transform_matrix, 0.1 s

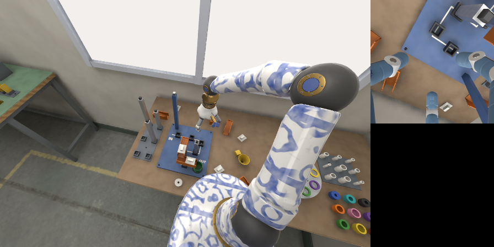R 454 173 183, -1 1 -100, -5 100 1, 70, tips 0 -43 146, 37 21 147, -37 21 146. Base. Camera 10 168 814, 55 13 -82, 24 -97 0
matrix: -0.999 -0.049 -0.011 0.454 -0.049 0.999 0.012 0.173 0.010 0.013 -1.000 0.183; gripper: 0.070; thumb: 0.000 -0.043 0.146; index: 0.037 0.021 0.147; middle: -0.037 0.021 0.146
base: 0.000 0.000 0.000

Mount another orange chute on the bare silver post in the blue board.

matrix: -0.997 -0.075 0.000 0.500 -0.075 0.997 0.005 0.165 0.000 0.005 -1.000 0.164; index: 0.037 0.021 0.146; middle: -0.038 0.021 0.146
